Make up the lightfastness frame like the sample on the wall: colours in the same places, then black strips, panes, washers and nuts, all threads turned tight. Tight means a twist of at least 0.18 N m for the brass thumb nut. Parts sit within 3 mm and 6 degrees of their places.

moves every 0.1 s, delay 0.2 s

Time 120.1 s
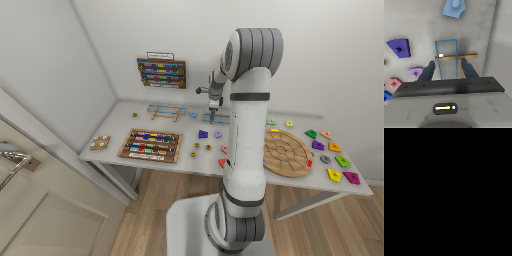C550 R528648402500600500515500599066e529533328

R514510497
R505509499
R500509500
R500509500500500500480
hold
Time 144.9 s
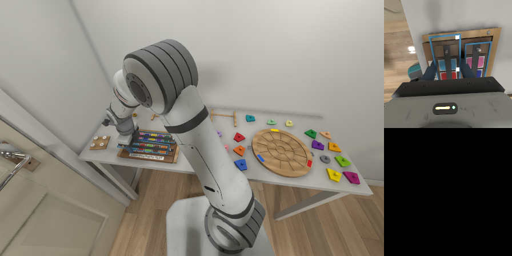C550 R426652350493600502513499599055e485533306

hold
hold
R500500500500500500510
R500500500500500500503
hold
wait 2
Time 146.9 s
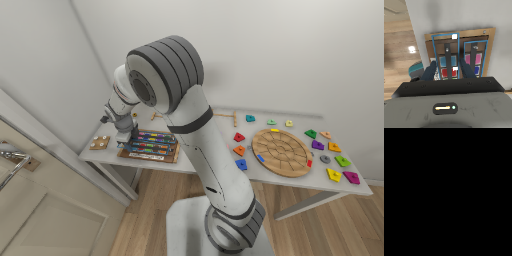C550 R427648350493600502513499599058e487531304

hold
hold
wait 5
R500498500500500498500
R500496501500500496500
R500495500500500495500
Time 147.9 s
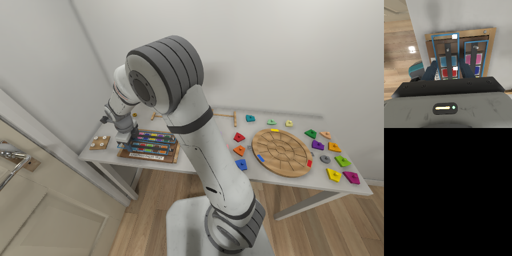C550 R427648350493600502513499599055e487531304

R501495500500500495500
R505497499
R511500499
R514500498
R512499498
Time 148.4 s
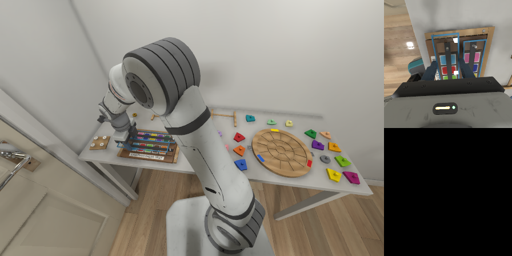C550 R428646350500600502513498599055e487531303

R507500499
hold
hold
hold
hold
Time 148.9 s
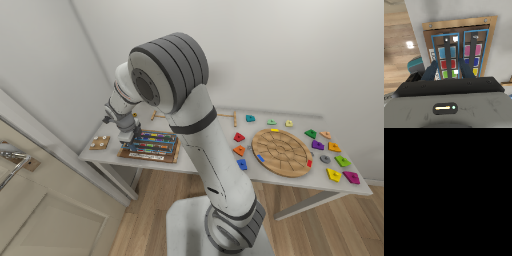C550 R432646350500600502513498599055e489530303

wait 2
R500500500
R500502501500501499500
R500504501
R499505500
R500506499
R500507499
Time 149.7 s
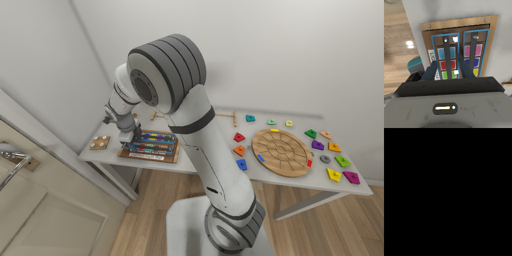C550 R432648350501600502514498599055e488530304

R500507500
R500507500
hold
hold
hold
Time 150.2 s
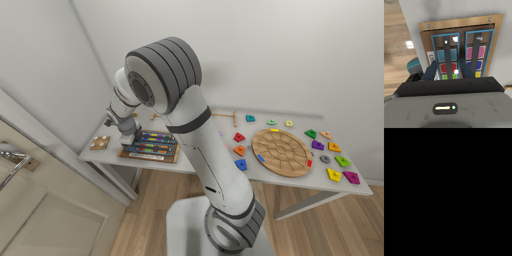C550 R432651350501600502514498599055e487531305

hold
hold
R500500500500500500510
R500500500500500500504
hold
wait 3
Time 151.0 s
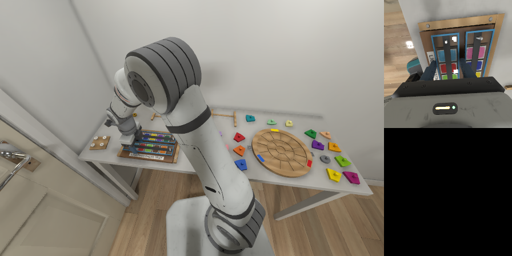C550 R432651350501600502514498599059e487532305

hold
R500494500
R499487500
R494476501500497500500
R486470504500492500469
R468477510499482500500
R452490515499472499500
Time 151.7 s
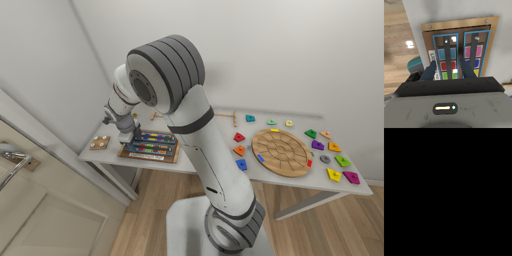C550 R430644350500600502510498599059e489530302

R443499517499468499500
R442501517500467500500
R443500517500467501500
R444501517500468500500
R451503515500472500500
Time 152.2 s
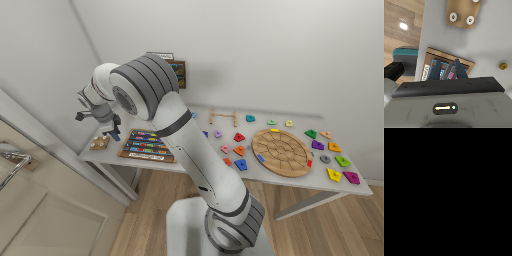C550 R403639358501600501458500591028e471545311

R461506512500478501500
R478510507500487501500
R492514502
R499512500
R500509500
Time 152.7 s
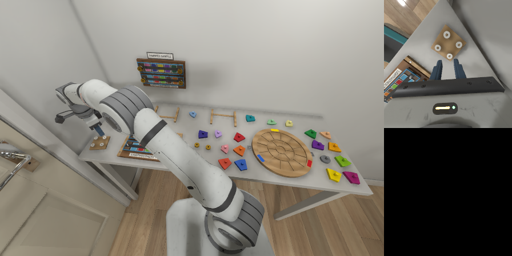C550 R384643364501600500426501568028e459561316

hold
hold
hold
hold
hold
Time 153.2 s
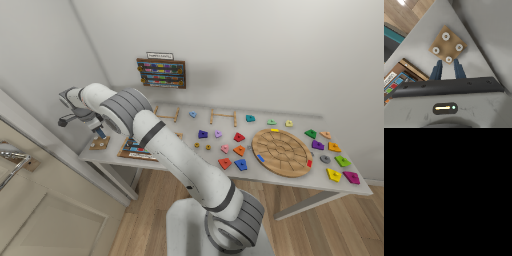C550 R383646364500600500427500568028e458561316

hold
hold
R500510501
R500520503
R500518503
R500510501500500500485
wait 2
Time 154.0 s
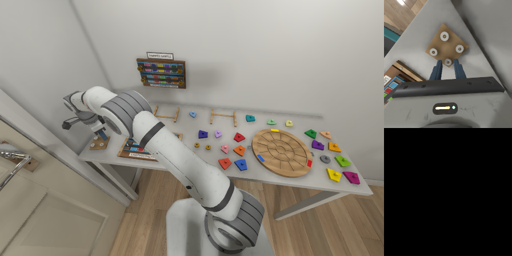C550 R384652365500600500427500568028e457564317

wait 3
R500500500500500500494
hold
hold
R500493500
R501485500
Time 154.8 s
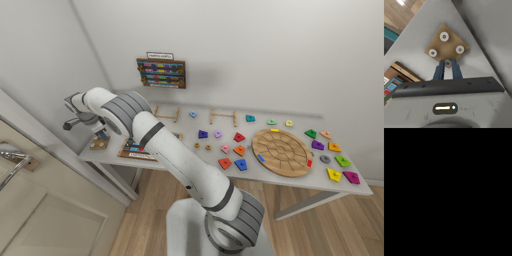C550 R383653365500600500427500568017e457564317

R506473500
R515467501
R535474505
R553488507
R562497508
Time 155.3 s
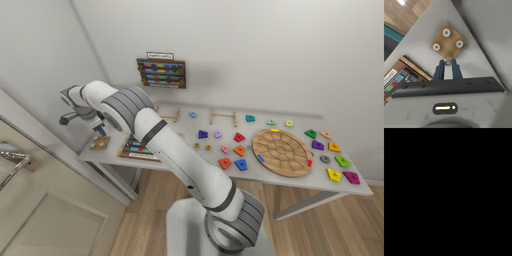C550 R388641366500600500427500568017e464554316

R562499508
R554501507
R544503506
R525508503
R509512501
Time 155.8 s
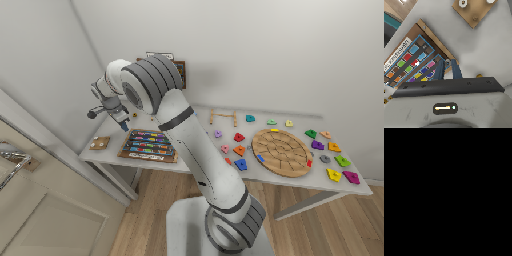C550 R418640370499600500427500568017e482539314

R501512500
R500509500
R500504500
hold
hold
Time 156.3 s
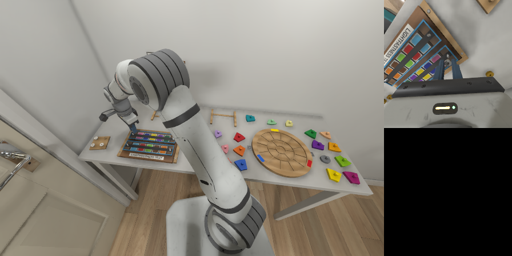C550 R423645370500600500427500568017e481540315

R500500500
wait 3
R496500496
R493502493
R494504495
R498505498
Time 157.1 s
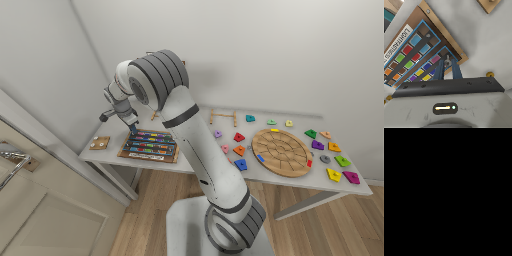C550 R422646369500600500427500568017e481540315

R500507500
R500509500
hold
R500502500
hold
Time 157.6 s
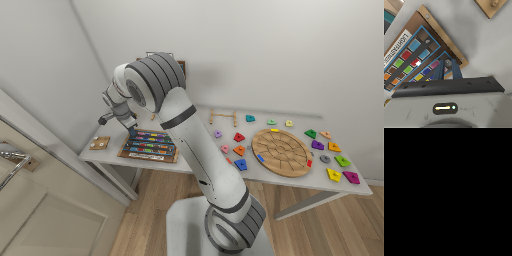C550 R421649368500600500427500568017e479541316

hold
hold
R500500499500500500510
R500500499500500500508
R500500500
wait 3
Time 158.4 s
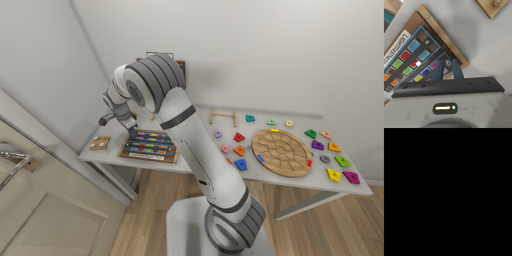C550 R421650368500600500427500568025e479541316

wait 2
R500494500
R499486500500498500500
R493477499500491500500
R486474498500482500503
R477482498501472501500
R472494498501464501500
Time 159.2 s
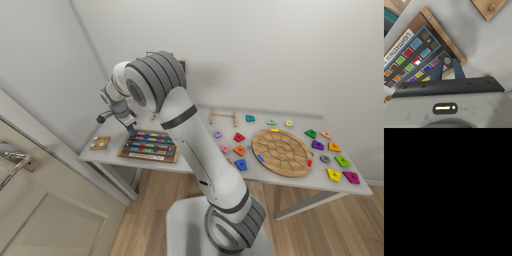C550 R419643368500600500421500561025e480540314

R470500497500461500500
R469500497501461501500
R470500497501461501500
R470500497501460501500
R470501497501460501500
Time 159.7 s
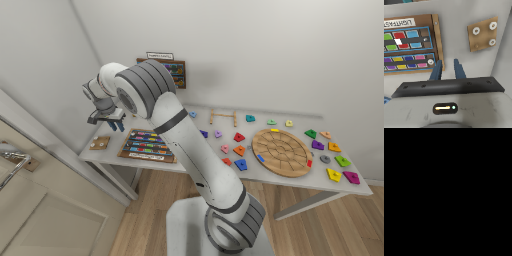C550 R404640367498600500400498498028e472546314

R470500497502461501500
R470499497502461501500
R470500497502461501500
R470500497502461500500
R471500497502461500500
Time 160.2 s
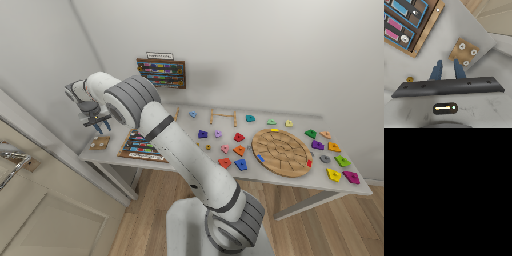C550 R387640365496600500428498431028e462556315

R473501497502464501500
R477503497502470501500
R486509499501481501500
R494515499500492500500
R499514500
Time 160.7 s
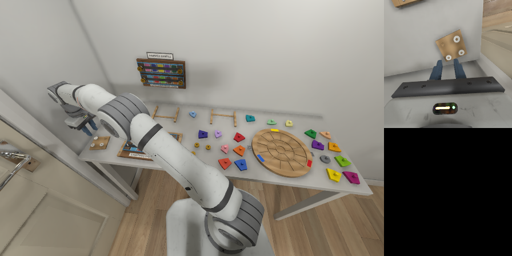C550 R373641364495600501483500401028e454568316

R500510500
R500505500
hold
hold
hold
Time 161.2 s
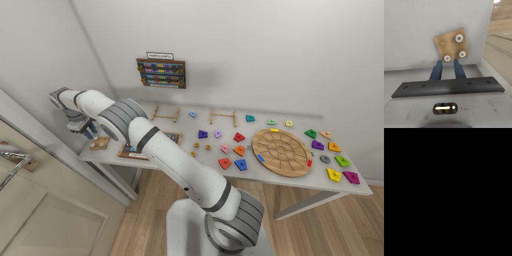C550 R372646364495600500486500401028e453570317

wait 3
R500510501
R500520502
R500519501
R500510500500500500485
hold
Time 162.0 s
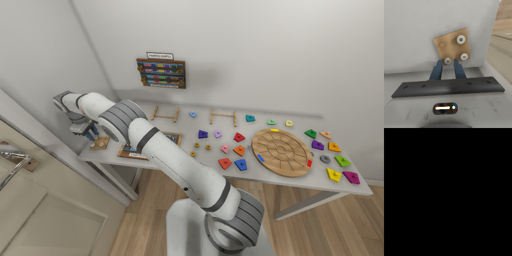C550 R372652364495600500486500401028e453572317

hold
hold
hold
hold
R500500500500500500495
hold
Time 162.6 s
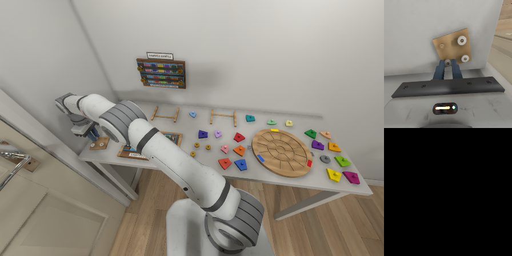C550 R372653364495600500486500401017e452572317

hold
R500494500
R500485500
R502472500
R507464499
R525469495
R545481491
R557490488
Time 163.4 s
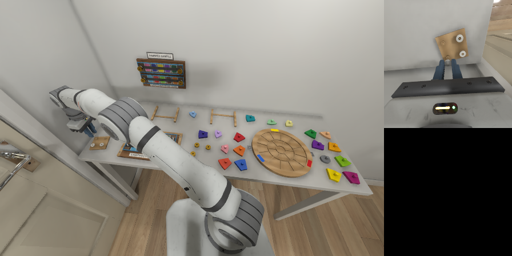C550 R375641364495600500486500401017e457562315

R559496488500500500500
R560500488
R561500488
R560500487
R560500488
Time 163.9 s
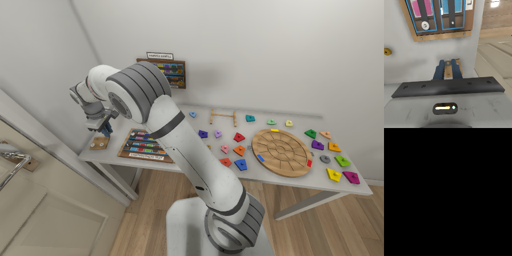C550 R405637358494600501486500401017e479537307

R560500488
R560500488
R560500488
R560500488
R560500489
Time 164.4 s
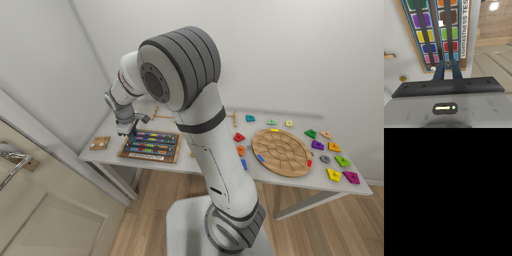C550 R438637351494600501486500401017e499524299

R558500489
R548504491
R535509493
R519512497
R506513499
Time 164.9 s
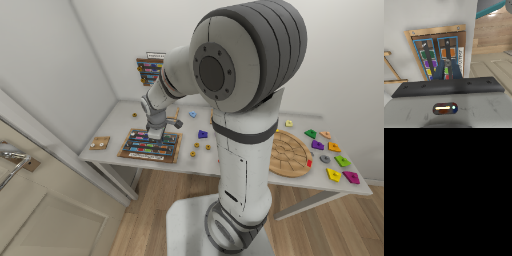C550 R466639345494600500486500401017e514518291

R500511500
R499508500
R500504500
hold
hold
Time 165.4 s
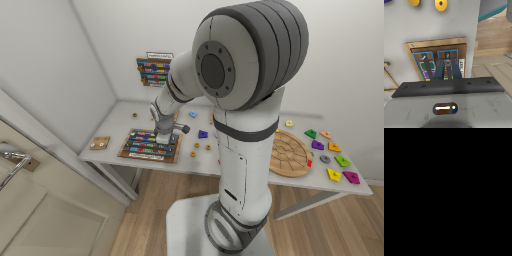C550 R470644345495600500486500401017e512519293

hold
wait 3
R505502499
R509504499
R507505499
R502506500
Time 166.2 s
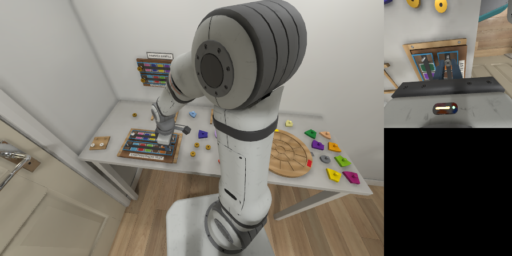C550 R471645344495600500486499401017e513519293

R500508500
R501509500
R501506499
R500502500501500500500
hold
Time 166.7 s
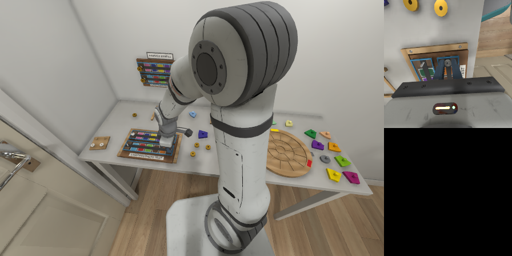C550 R472649344495600500486499401017e511520295

hold
hold
R500500500500500500510
R500500500500500500508
hold
hold
